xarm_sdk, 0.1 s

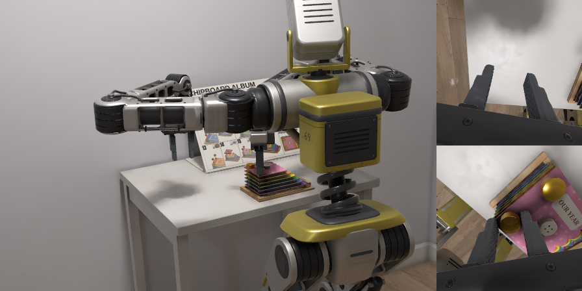R 246 86 93, 0 0 -100, 92 -38 0, 31. L 324 296 144, 1 0 -100, 0 -100 0, 40. Base. Camera -1269 672 653, 92 -28 -29, -31 -95 -5
right.set_servo_cartesian([246.3, 85.7, 92.6, -179.9, -0.1, 67.6])
right.set_gripper_position(237)
left.set_servo_cartesian([323.7, 296.5, 144.0, -179.9, -0.4, 0.0])
left.set_gripper_position(311)
base.move(0.0, 0.0, 0.0)

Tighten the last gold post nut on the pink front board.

right.set_servo_cartesian([246.3, 85.7, 92.6, -179.9, -0.1, 90.1])
right.set_gripper_position(0)
left.set_servo_cartesian([323.6, 296.5, 143.9, -179.9, -0.4, 0.0])
base.move(-0.2, 0.0, 0.0)
